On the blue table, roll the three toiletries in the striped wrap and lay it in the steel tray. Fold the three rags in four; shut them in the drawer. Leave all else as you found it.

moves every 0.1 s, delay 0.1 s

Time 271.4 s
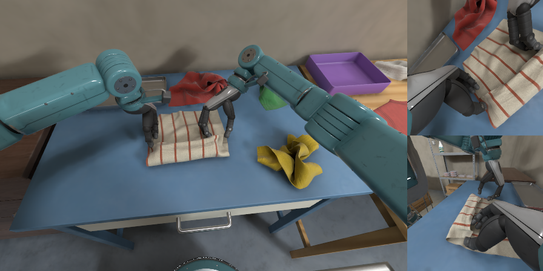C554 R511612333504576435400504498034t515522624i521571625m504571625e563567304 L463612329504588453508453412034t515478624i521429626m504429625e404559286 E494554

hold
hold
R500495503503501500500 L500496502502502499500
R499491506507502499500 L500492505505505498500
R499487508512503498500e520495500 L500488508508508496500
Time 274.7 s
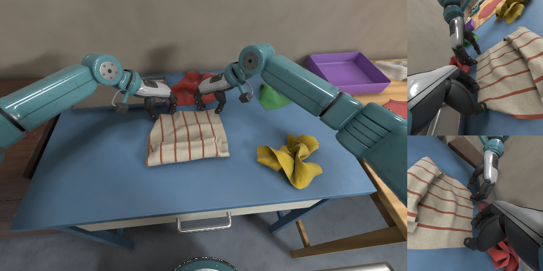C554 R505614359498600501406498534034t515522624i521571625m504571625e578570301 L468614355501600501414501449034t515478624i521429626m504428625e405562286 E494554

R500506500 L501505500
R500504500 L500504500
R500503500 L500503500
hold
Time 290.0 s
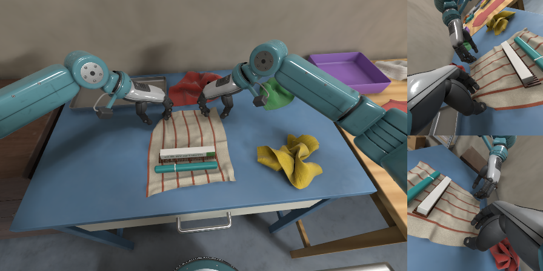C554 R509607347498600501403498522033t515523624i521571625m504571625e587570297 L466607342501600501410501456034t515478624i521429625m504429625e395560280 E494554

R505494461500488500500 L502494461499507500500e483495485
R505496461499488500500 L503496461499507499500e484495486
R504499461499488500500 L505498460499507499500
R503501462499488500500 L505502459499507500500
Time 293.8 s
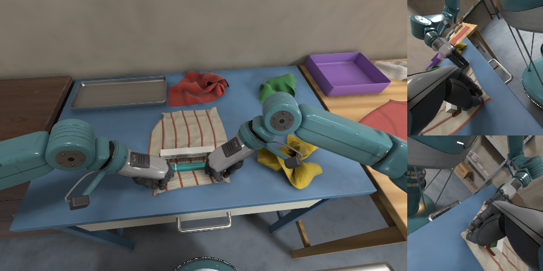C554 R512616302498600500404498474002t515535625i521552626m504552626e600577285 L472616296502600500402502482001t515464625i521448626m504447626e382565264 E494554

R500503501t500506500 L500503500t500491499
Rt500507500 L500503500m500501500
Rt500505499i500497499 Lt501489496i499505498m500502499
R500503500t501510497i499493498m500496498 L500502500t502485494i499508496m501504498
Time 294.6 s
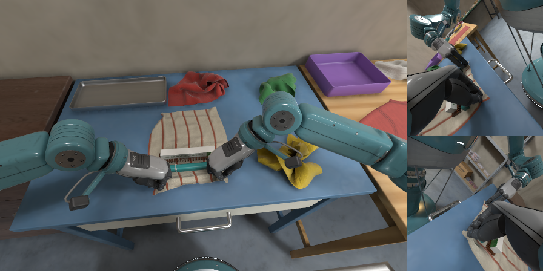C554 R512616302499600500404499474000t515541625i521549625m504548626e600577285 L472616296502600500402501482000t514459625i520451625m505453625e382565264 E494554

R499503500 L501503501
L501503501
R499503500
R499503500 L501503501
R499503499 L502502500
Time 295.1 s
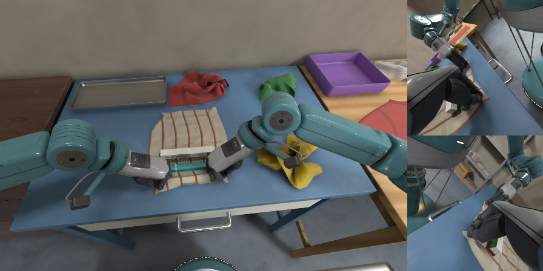C554 R512616302499600500404498474000t515541625i521549625m504548626e600577285 L472616296501600500402501482000t513459625i520452625m504453625e382565264 E494554

hold
R499503500
R499502500 L501503500
R499503500
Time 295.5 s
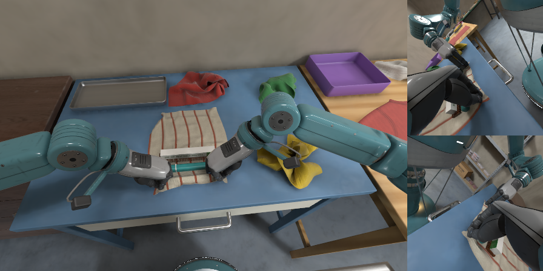C554 R511616302499600500404499474000t515541625i521549625m504548626e600577285 L472616296501600500402501482000t513459625i520452625m504453625e383565264 E494554

L501502500
hold
hold
L500503500
R500502500
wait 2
R500501500 L500502500
R500500500 L500500501
R500498500 L500498501
R500496501 L500496501
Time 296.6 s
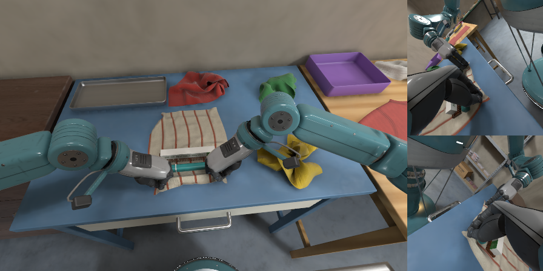C554 R511616302499600499404499474000t515541625i521549625m504548626e600577285 L472616296501600500402501482000t513459625i520452625m504453625e383565264 E494554

R500495501 L500495500501500499500
R500495500 L500495501
R500496500 L500496501
R500497500 L500497501
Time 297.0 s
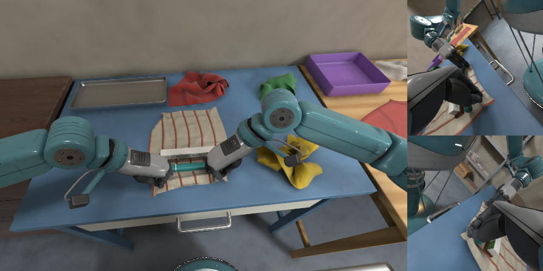C554 R511614302499600500404498474000t515541625i521549625m504548626e600576286 L473614297502600501402502482000t513459625i520452625m504453625e382564264 E494554

Lt502495499i501499500m500497500
hold
R500500500 Lt502494499m500498500
Lt502495499
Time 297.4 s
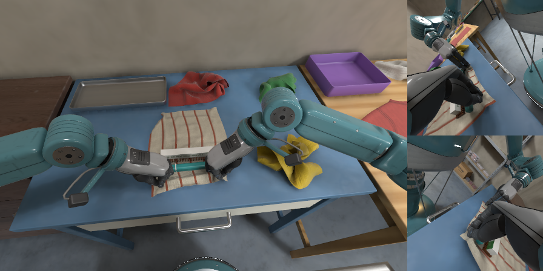C554 R511613302499600499404498474000t515541625i521549625m504548626e600576286 L473613297502600501402502482000t513460625i521452625m504451625e382564264 E494554

Lt502496499i500499500
Lt502497498i500498500
hold
Li501498500
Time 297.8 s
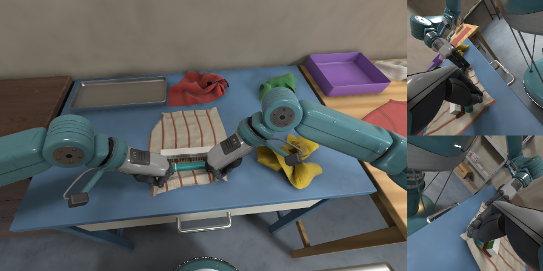C554 R511613302499600499404498474000t515541625i521549625m504548626e600576286 L473613297502600500402502482000t513460625i521452625m504450625e382564264 E494554

Lt501494499i501499500
Lt501494499
Lt501495499i500498500
Lt501497499i500497500
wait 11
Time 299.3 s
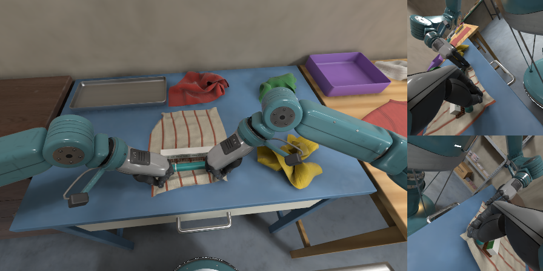C554 R511613302499600499404498474000t515541625i521549625m504548626e600576286 L473613297502600500402502482000t513460625i521451625m504450625e382564264 E494554

hold
hold
hold
hold
hold
Li501497501
hold
Li501497500
hold
Li500498500
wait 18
Li501497500
Li501497500
hold
hold
hold
hold
Li500497500
hold
hold
hold
hold
hold
hold
hold
hold
hold
hold
hold
hold
hold
hold
hold
R499500500t502518493i499489495 Lt500498499i501497500m500499500
R498500500t503526489i498484493m501490495 L501500500t500504500i502491502m500494501
R498500500t503527487i498483492 Lt500514500i501482502m500484501
R498501500m501490494 Lt501520500i502479501m500481501
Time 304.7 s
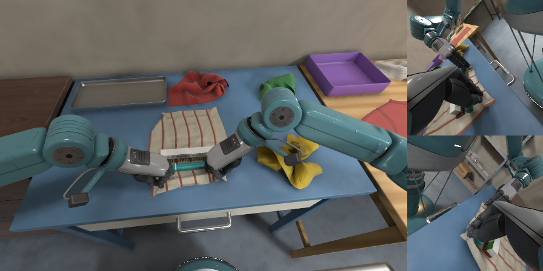C554 R511613302499600499404498474000t515542625i521549625m504548626e599576286 L473613297502600500402502482000t513461624i522450625m504448625e382564264 E494554

R498501500t503527488 L501499499500500501500i500482499m500485500
R497501500 Lt501508499i499490498
hold
R498500500 L500500500
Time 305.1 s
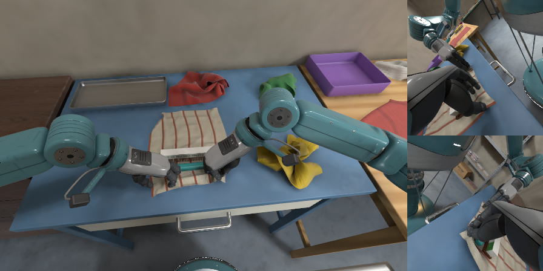C554 R510614302499600499404498474000t516542625i523549625m506549626e598576286 L473613296502600500402502482035t514479624i523428626m504429626e383564265 E494554

R498500500
R497500500 L501500500
Lt500499500i499500500
R498501500 Li499501500
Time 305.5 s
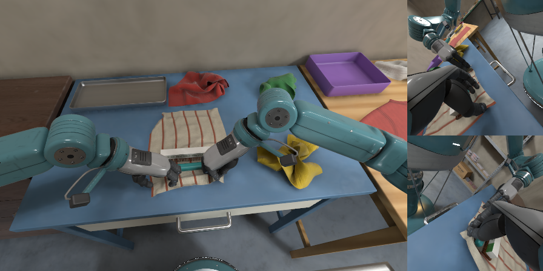C554 R509614302499600499404498474000t516543625i523549625m506549626e598577287 L473613296501600500402502482036t514479624i522427625m504428626e383564265 E494554

hold
hold
hold
L501501500
L503502501500500501500
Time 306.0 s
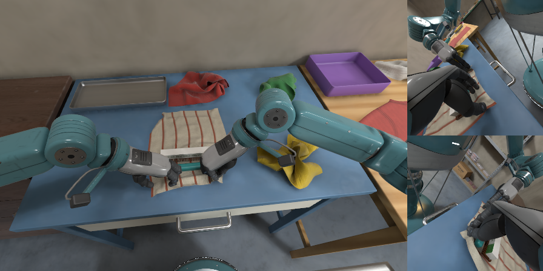C554 R508614302499600499404498474000t516543625i523549625m506549626e597577287 L473613296501600500402502482035t515478624i521428625m504428626e383564265 E494554

L503504501
L503505501
L502505500
L501505500
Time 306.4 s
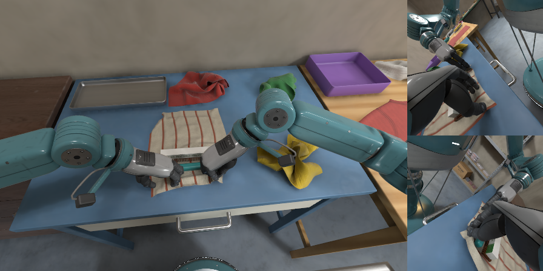C554 R508614302499600499404498474000t516543625i523549625m506549626e597577287 L475615297501600500402501482035t515478624i521428625m504428626e384565266 E494554

L500504500
L500503500
hold
Lt501500501m500499500
hold
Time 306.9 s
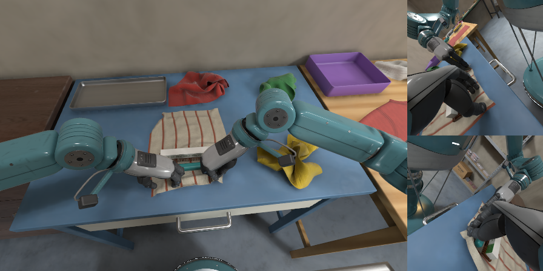C554 R508614302499600499404498474000t516543625i523549625m506549626e597577287 L475616297501600501402501482035t515478624i521428625m504429625e385566266 E494554

hold
Lt501498500i500502500m500503500
Lt500495500i500504500m500505500
L500502500i500504500m500505500
L500503500499500500500t500495500i500504500m500505500
Lt500495500i500504500m500505500
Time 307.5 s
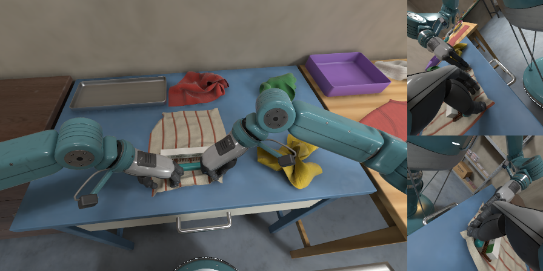C554 R508614302499600499404498474000t516543625i523549625m506549626e597577287 L475616297500600501402500482029t515476625i521432625m504432625e385566266 E494554

L500502500t500494500i500504500m500505500
Lt501494500i500504500m500505500
Lt501494500i500504500m500506500
L500503499t501493499i500504500m500506499
